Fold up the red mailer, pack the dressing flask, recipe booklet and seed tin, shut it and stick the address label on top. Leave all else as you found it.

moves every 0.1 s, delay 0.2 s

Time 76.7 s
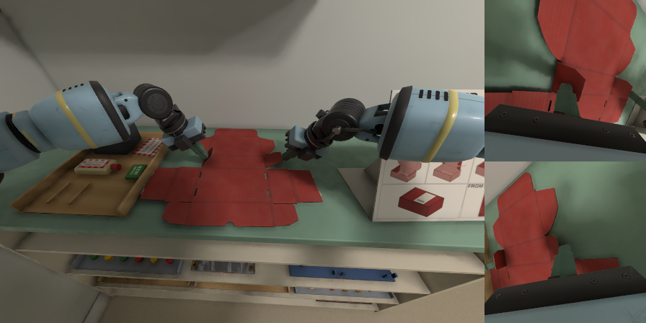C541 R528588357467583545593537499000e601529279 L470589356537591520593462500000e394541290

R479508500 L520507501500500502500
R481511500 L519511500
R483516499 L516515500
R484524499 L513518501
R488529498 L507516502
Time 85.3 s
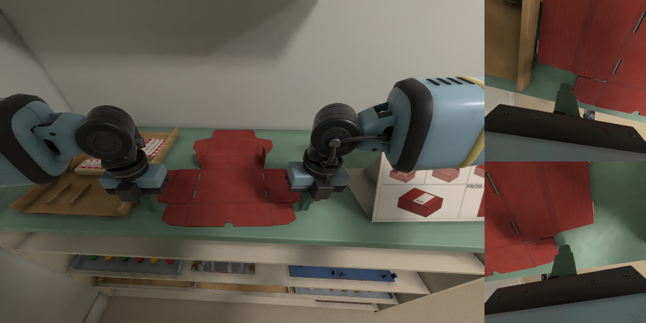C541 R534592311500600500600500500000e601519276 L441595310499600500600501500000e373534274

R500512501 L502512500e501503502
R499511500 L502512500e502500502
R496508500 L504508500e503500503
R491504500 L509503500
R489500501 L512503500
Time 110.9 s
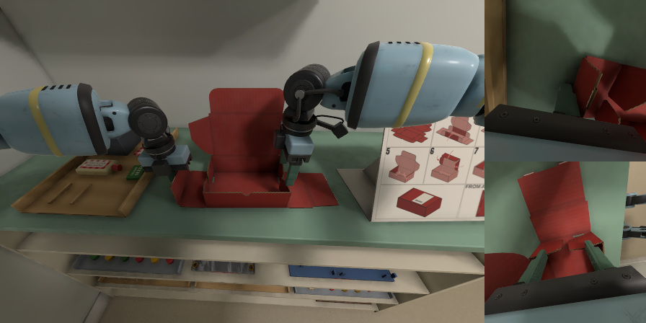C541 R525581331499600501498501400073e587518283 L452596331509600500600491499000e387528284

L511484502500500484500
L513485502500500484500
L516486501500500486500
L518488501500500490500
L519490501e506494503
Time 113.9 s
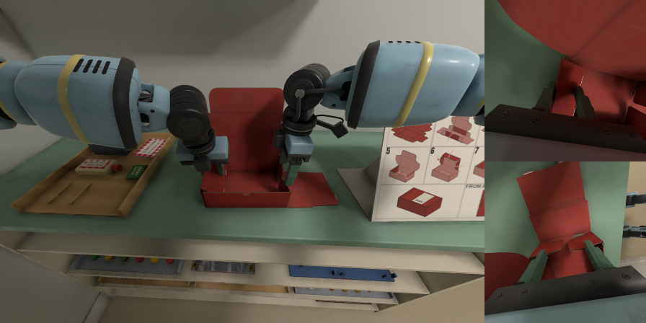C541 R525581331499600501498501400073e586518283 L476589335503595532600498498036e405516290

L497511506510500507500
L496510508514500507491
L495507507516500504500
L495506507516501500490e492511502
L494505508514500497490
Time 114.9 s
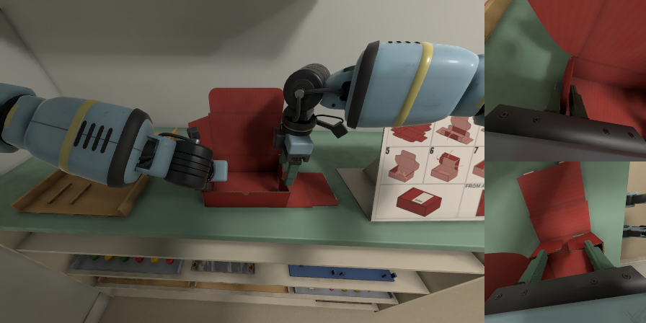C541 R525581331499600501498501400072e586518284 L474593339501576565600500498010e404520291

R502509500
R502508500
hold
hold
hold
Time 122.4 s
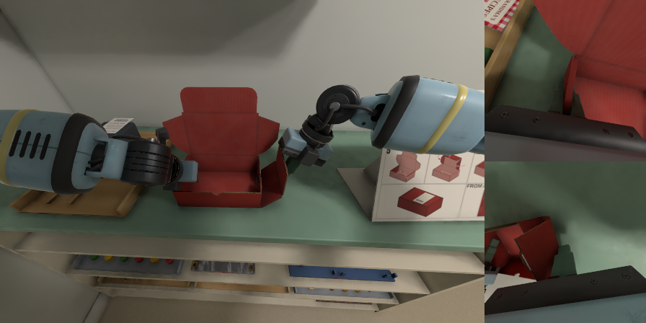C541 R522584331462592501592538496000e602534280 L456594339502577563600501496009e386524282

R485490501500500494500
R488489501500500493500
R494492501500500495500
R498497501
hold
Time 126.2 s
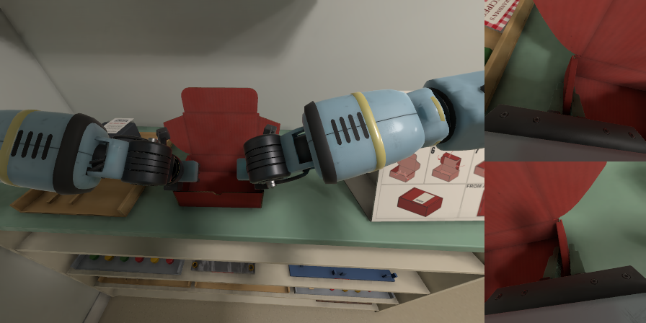C541 R509591339503576565600498498016e576518287 L457594339502577564600501496009e387524283

R504507502499501500500
hold
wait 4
R504507502499501500508
R504508502
R504509502
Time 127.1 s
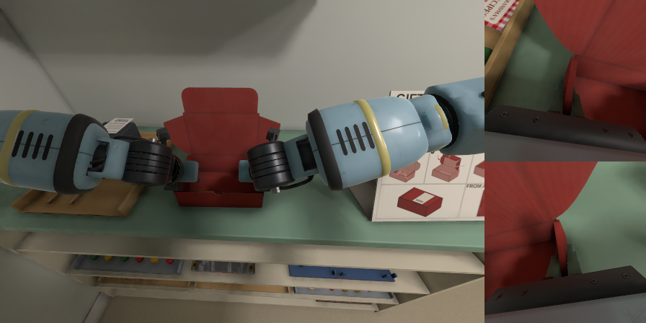C541 R509591339502575566600500497009e576518287 L457594339502577564600501496009e387524283

R504510502
R504511502499501500508
R504513502
R504513503
R504514503
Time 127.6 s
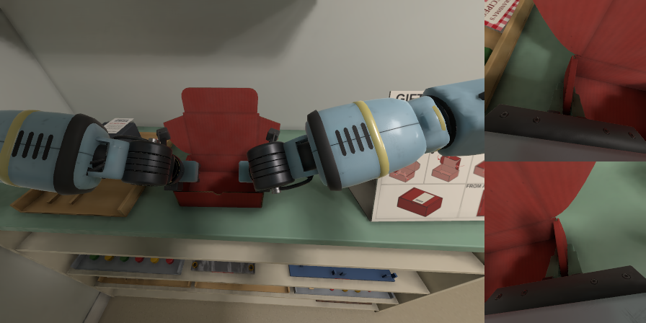C541 R509592339502576565600500497010e576519287 L457594339502577564600501496009e387524283

hold
hold
hold
R505513504 L500508502 B500501500
R507513505 L502508502 B499503500
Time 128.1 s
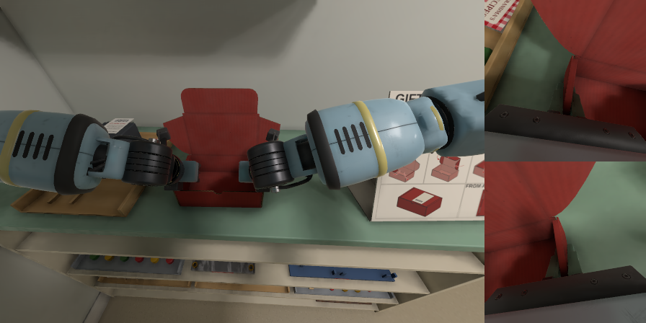C541 R509593339502577564600500496010e576519287 L457594339502577564600501496009e387524283

R510513506 L504508504 B498505501
R512513507 L507508505 B497507501
R514513508 L509508506 B496509501
R516513509 L511508507 B495510501
R518514509 L512508508503501501500 B494512502
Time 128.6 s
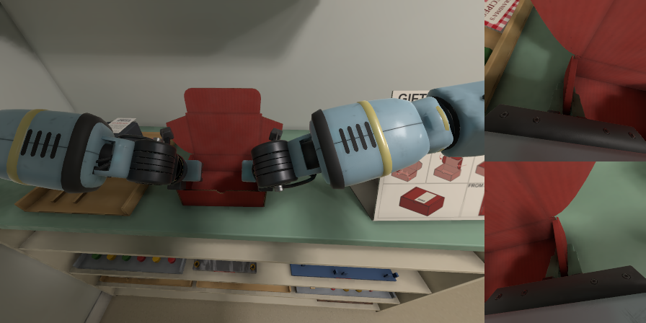C541 R511593340502577564600501496010e578519286 L460594340502577564600501496009e389525285

R519514510 L514508508e514502509 B494513502
R519514510 L514508508e516500509 B493514502
R519513510502501499500 L514508509 B493514502
R519513509 L514508508 B493514502
R518513509502501500500 L513508508503501501500 B494513502
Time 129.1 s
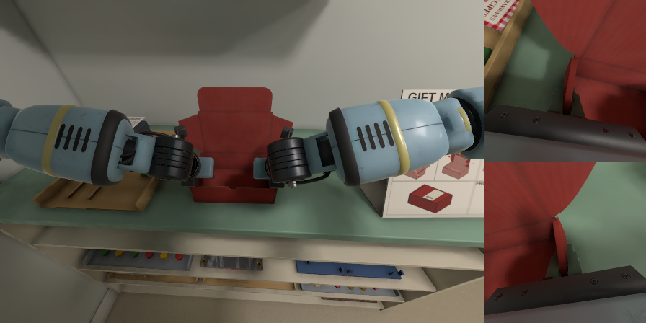C541 R519593343502577564600500496010e584520284 L467595343502577564600501495009e397524289

R517513508 L511508507 B494512502
R515513508 L510508507 B495511502
R513513507 L508508506 B496509501
R510513506 L505508505 B497507501
R508513506 L503508505 B497505501
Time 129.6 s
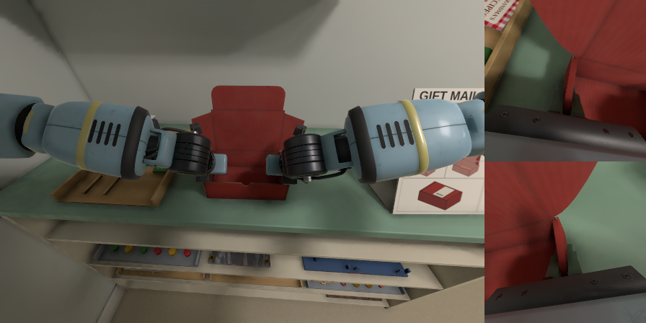C541 R527593345503577564600500495010e591520282 L475595346503577564600501495009e404525293

R506513505 L501508504 B498503501
hold
hold
R500502502500500500500 L500502502500500500500
R500502502500500500520 L500502502500500500521
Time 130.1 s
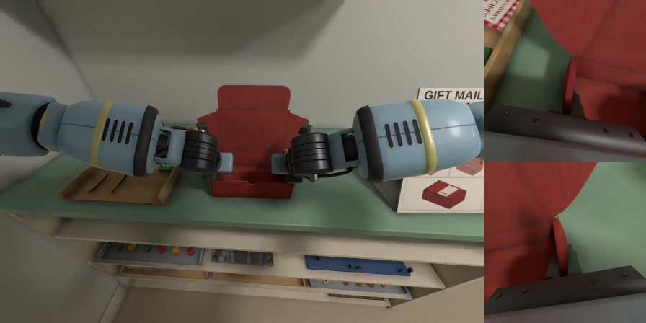C541 R529593346503577564600500495010e592520282 L477595347503577564600501494009e406525293

hold
hold
hold
hold
hold
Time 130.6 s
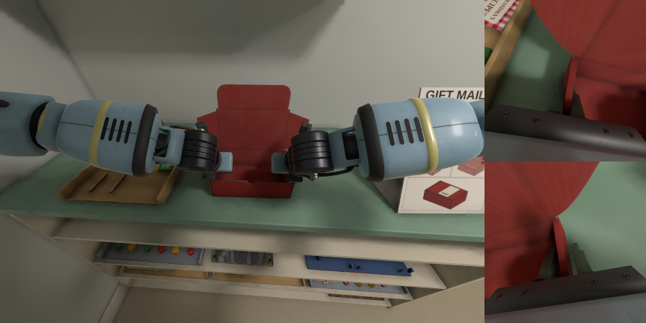C541 R529592346503577564600500495030e592520281 L477595347503577563600501495009e405525293

hold
hold
R500500501 L500500501
R500485501 L501485501
R501468501 L501468501
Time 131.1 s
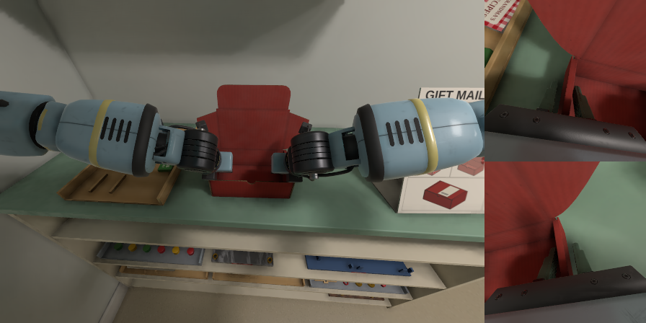C541 R529592346503577563600500495030e592520281 L477594347503577563600501495030e405525292

R501459500 L501458499e497477491
R501459500499501501500e507491492 L498461498498500500500e497477490
R507469500494509507500e510499494 L491474493487501501500
R516480499488518513504 L483487487476502501540
R518484498485522515500 L479492484471502501540
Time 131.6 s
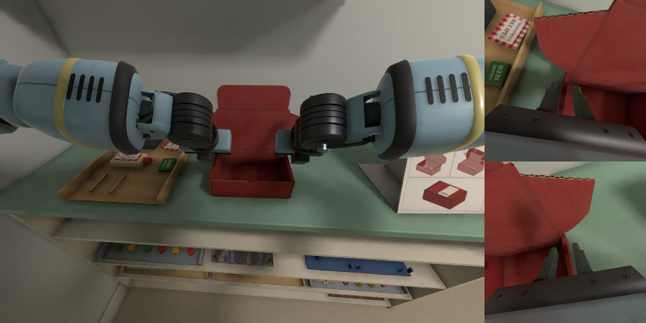C541 R531574346503579561599504490030e596514277 L476577346502582558600501494030e403516288

R517484497484523516500 L476492483470502501540
R516484497485523516500 L470490483475503501537
R517484497485523516500 L462488485483504500500
R517484497485522516500 L456490496499505499500e465503481
R516483497485522515500 L456493512514504499500e460503475
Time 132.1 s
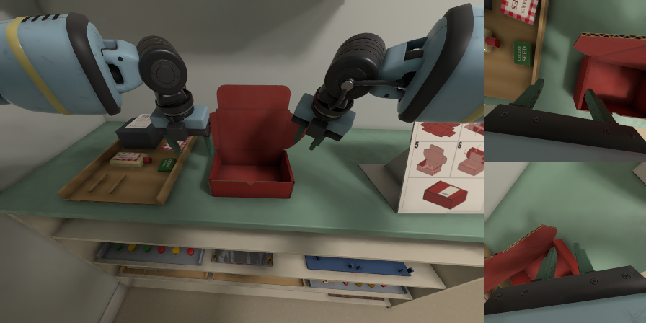C541 R540565344496593536581524446034e601515274 L460571337502599515599499489088e395517285

R515483497485522515500 L463497528514503499500e475506485
R515482498485523516500 L472500540507502499500e495508500
R516483499485523516500 L479503547502502500500e508509510
R516483499485522516500 L481503548e515509515
R515482498485522516500 L481503547e520508517
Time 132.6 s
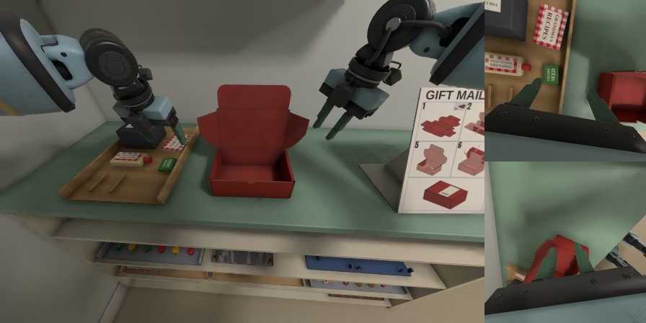C541 R549555342477596514542523412034e605516272 L442569353506595530598499483088e385520280

R515481498485522516500 L481504546500501500500e524508518
R515481499485522516500 L482507546
R514482500486521514500 L483513543501501500500
R509489500491513509500 L489529529
L495539515
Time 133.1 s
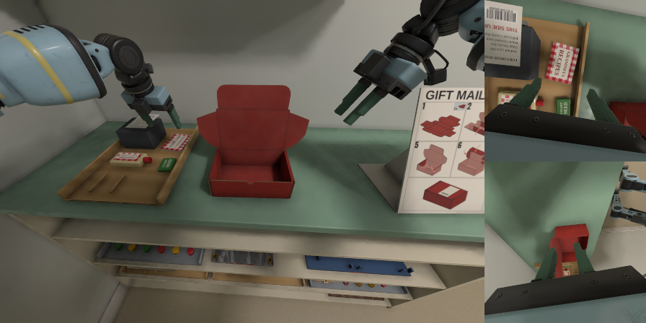C541 R557545341452588503498502400034e608518270 L432573378507595530598499481088e399527290

L498528505
R499500500 L500510502
hold
L501500500
hold
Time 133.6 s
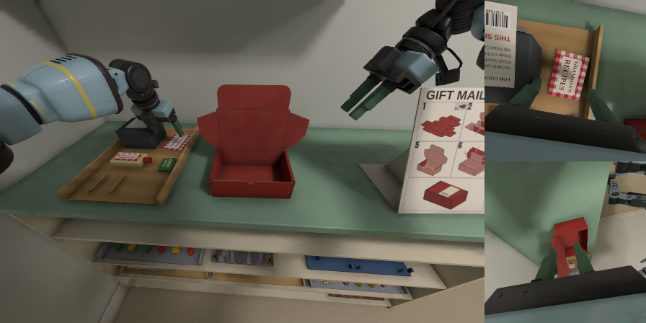C541 R557544341450587502495499400034e609518270 L431584382507595530598499480088e400533292

hold
R500500499 L500500499
L500499499
hold
hold
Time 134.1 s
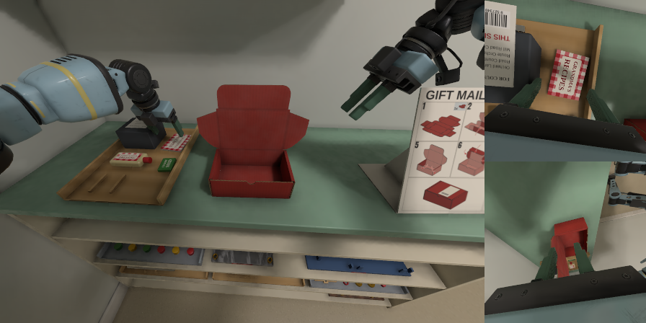C541 R557544341450587502495500400034e609518270 L431584382507595530598499481088e400533292

hold
L501502498
L502504496500500501488
L502504495
L502506496
L500511498
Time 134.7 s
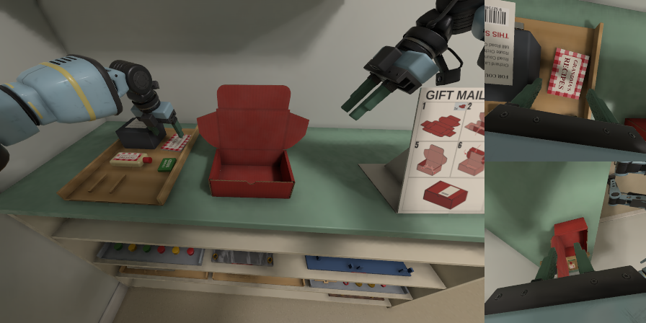C541 R557544341450587502495500400034e609518270 L431585380506595530598500480076e399533292

L500516499e499504501
L500518500e500504501
L500517500
L500512500
L500504500500500499512
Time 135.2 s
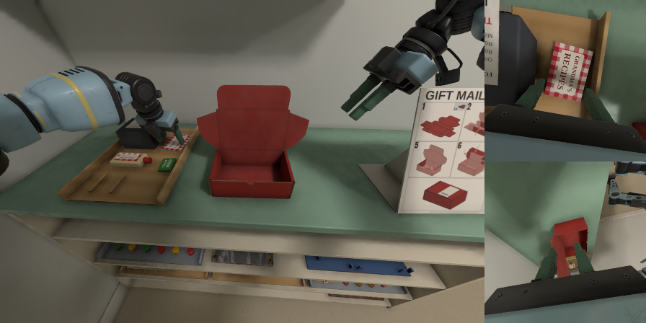C541 R557544341450587502495499400034e609519270 L431594379506595530598500481076e398535292

L500500500
L500499500500500500500
hold
hold
L499500500
hold
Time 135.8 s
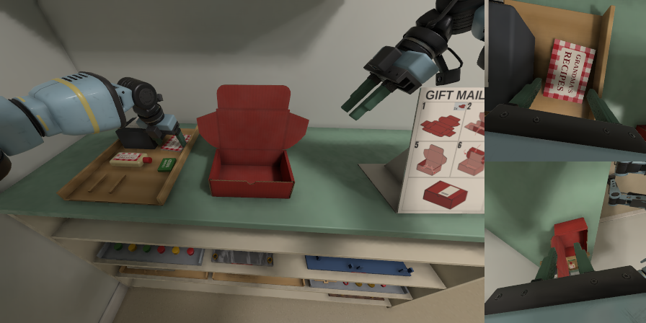C541 R557544341450587502495500400034e609518270 L431594380506595530598500481088e398536292

hold
L500503500
L500506500
L500508500
L501507500
L501505500
hold
R500500500
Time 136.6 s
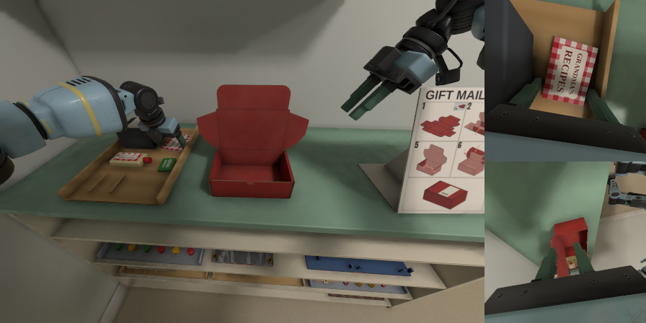C541 R557544341450587502495500400034e609519270 L432596380506595530598500481088e398537292

hold
L500502500500500500494
hold
L501502500499500499494
L502501500499500499494
hold
L501502500500500499494
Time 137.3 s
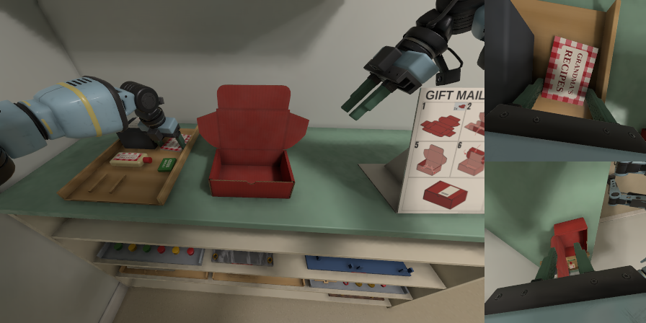C541 R557544341450587502495500400034e609518270 L432596380505595530598501481080e398537292

hold
L501502500500500499494
L501500500
L501490500
L500476500
L499461500
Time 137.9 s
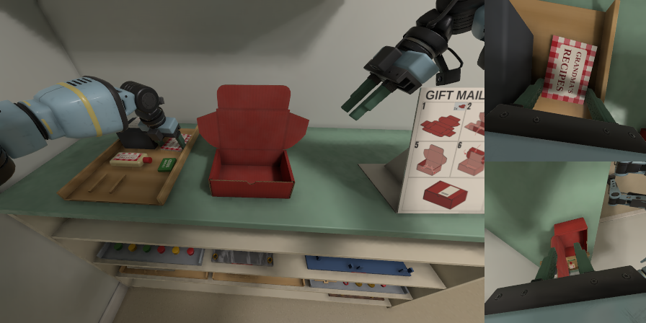C541 R557544341450587502495499400034e609518270 L432593379506595530598500481079e398537292

L501452498e504478498
L505453489e498474493
R500500500 L509462478e489476488
L512477466500499500500
L516490456
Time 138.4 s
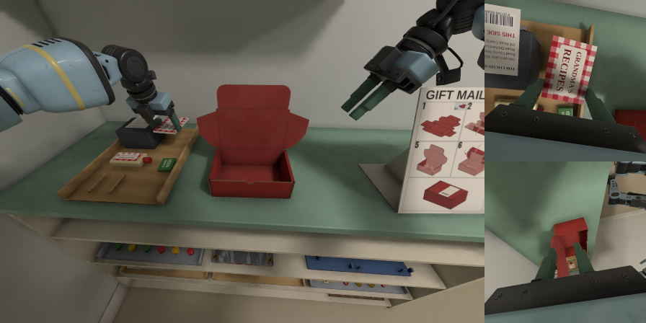C541 R557544341450587502495499400034e609518270 L433573375506595531598500481079e396525288

L518498452499498500500
L519500452499498500500e481491484
L519500452499498500500e485490485
L520500452e488492487
L525500456499498500500e496492493
